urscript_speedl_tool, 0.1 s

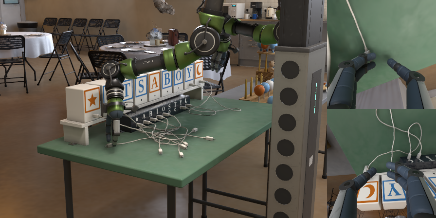R 257 336 2210, -22 97 14, -53 0 -85, 22, tips 0 -20 145, 12 19 146, -12 19 146. L -181 489 1554, -10 99 4, 29 7 -95, 25, tips 0 22 146, 12 -20 147, -12 -20 147. Base. Camera 1328, 0 24 97, 100 1 0

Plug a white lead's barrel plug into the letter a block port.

speedl(in_tool([0.000, 0.000, 0.000, 0.00, 0.00, 0.00]), a=5) # right
rq_move(211) # right
set_thumb([0.000, 0.000, 0.000]) # right
set_index([0.000, 0.000, 0.000]) # right
set_middle([0.000, 0.000, 0.000]) # right
speedl(in_tool([0.015, -0.079, 0.011, 0.00, 0.00, 0.00]), a=5) # left
rq_move(205) # left
set_thumb([0.000, 0.000, 0.000]) # left
set_index([0.000, 0.000, 0.000]) # left
set_middle([0.000, 0.000, 0.000]) # left
set_base([0.000, 0.000, 0.00])
